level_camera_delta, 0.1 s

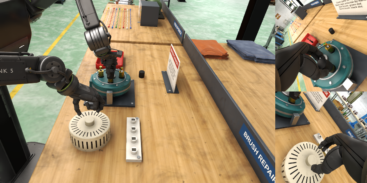R -131 436 515, 0 100 0, 91 0 41, 46, tips 12 10 104, 20 68 105, 6 69 105, -9 33 56, -18 32 50. L -86 420 752, 0 100 0, -21 0 -98, 23, tips 12 -21 104, 20 -57 105, 5 -56 104, -9 -34 52, -18 -34 47. Base. Camera 1435, 4 56 83, 100 -7 0

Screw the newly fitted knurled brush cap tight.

R500500500t500500500i500500500m500500500r500500500l500500500 L500500501501530501485t503476491i498513496m500509496r500500499l500500499 B500500500
